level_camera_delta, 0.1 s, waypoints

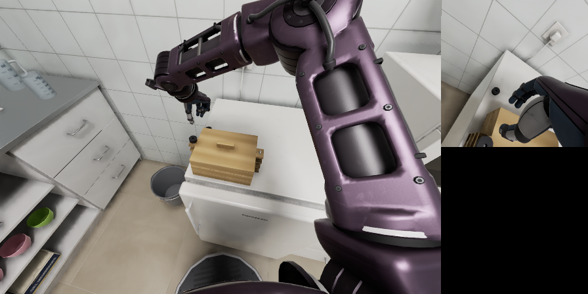R -83 343 419, -5 99 -9, 44 10 89, 35, tips 13 17 104, 20 64 105, 5 65 105, -8 34 55, -18 33 50. Base. Camera 512, 0 76 64, 100 0 0

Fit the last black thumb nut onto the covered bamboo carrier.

R525577574510398500501t500498500i500501500m500499500r500500500l500500500 B500500500
